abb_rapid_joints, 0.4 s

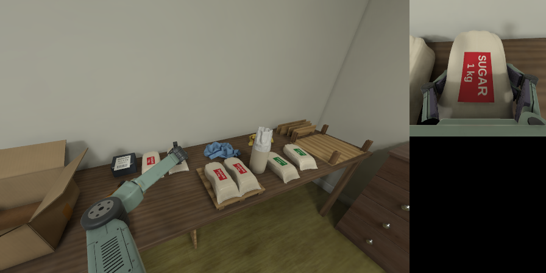R joints -27 81 90 77 142 56 -62, 1005 -139 26, 78 -6 -62, -7 -100 1, 100. Torso joints 598. Base. Camera 240 -34 594, 81 -32 -48, -37 -93 0
MoveAbsJ [-27.1,80.9,90.4,77.4,142.0,55.8,-61.6], vmax, fine, tool0;
g_MoveTo 99.5;
Set_torso [597.9];
Set_base [0.0,0.0,0.0];

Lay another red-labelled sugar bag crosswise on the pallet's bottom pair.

MoveAbsJ [-27.1,80.7,90.5,77.1,142.0,55.3,-61.2], vmax, fine, tool0;
g_MoveTo 83.5;
Set_base [0.1,0.0,0.0];
